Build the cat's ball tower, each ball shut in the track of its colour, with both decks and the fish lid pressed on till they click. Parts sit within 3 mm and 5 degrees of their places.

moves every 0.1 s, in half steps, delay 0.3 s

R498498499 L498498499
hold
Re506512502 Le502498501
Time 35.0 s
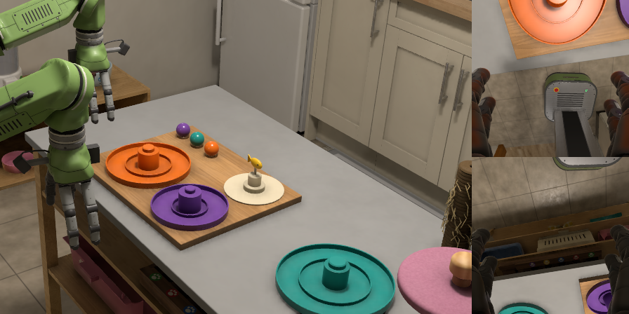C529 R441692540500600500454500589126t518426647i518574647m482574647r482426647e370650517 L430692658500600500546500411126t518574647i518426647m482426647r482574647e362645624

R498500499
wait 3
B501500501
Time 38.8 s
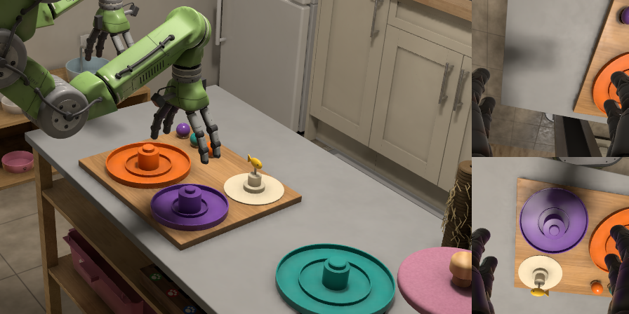C529 R486695618500600500424500565126t518426647i518574647m482574647r482426647e429655571 L432695723500600500576500435126t518574647i518426647m482426647r482574647e381647667

R499546499e501548501 L499546499e501548501
R499546499e501548501 L499546499e500548500
R499544499e501546501 L499544499e501546501
R499540499e501544501 L499540499e501542501
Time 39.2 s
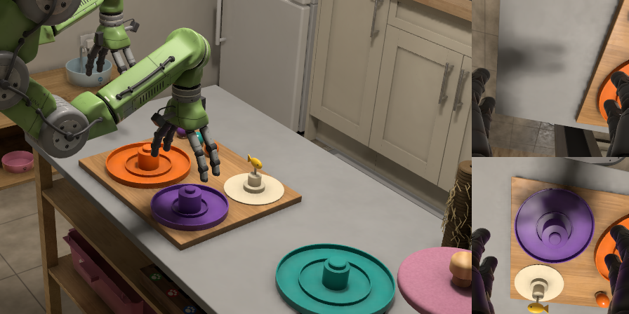C529 R486706618500600500424500565126t518426647i518574647m482574647r482426647e429665571 L432706724500600500576500435126t518574647i518426647m482426647r482574647e381657667

R499528499e501536501 L499528499e501536501
R499514499e501520501 Le501522501
hold
L499498499
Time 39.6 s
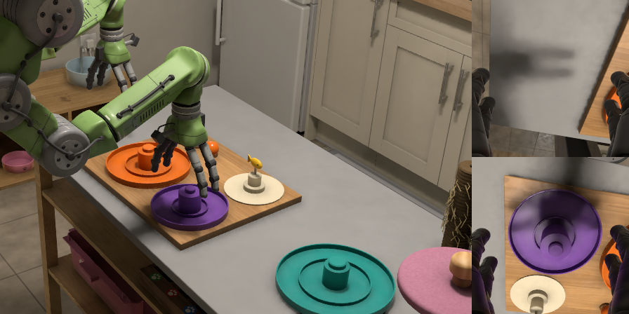C529 R486715619500600500424500565126t518426647i518574647m482574647r482426647e429675571 L432715724500600500576500435126t518574647i518426647m482426647r482574647e381667667

hold
hold
R499494518500502500500t500502500i500498500m500498500r500502500 L486500509500496500500
R498490540501504499500t500508500i500492500m500492500r500508500e517488519 L472500521500492500500e496502504
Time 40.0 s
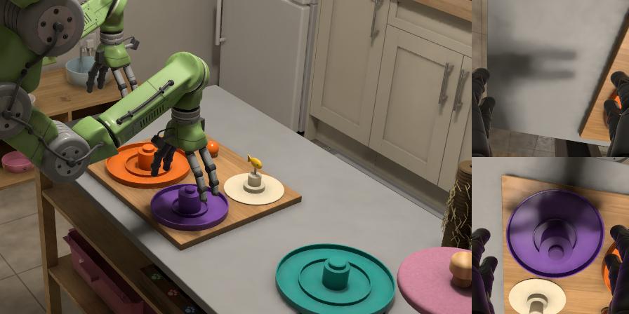C529 R486717618500600500424500565126t518426647i518574647m482574647r482426647e429677571 L432717723500600500576500435126t518574647i518426647m482426647r482574647e381669667

R500486566501504499500t500512500i500488500m500488500r500512500 L454500534500486500500
R501484586503506500500t500511500i500489500m500489500r500511500 L440500543500484500500
R503484599504508498500t500508499i500490499m500490499r500511499 L433500547500482500500
R503488602504508498500t500506500i500489500m500489500r500511500 L435498543500482500500
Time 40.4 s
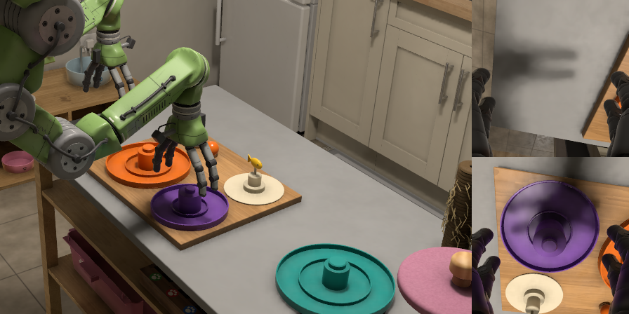C529 R486716624500600500425500566120t518432647i518568647m482568647r482432647e431676573 L428717726500600500578500438126t518574647i518426647m482426647r482574647e380669668

R503494602504508498500t500505500i500489500m500489500r500511500 L448498531500486500500
R501496600506508500500t500506500i500488500m500488500r500512500 L465498519501490501500
R501496600506508500500t500507500i500489500m500489500r500511500 L482498508
R503498602507508498500t500508500i500489500m500489500r500512500
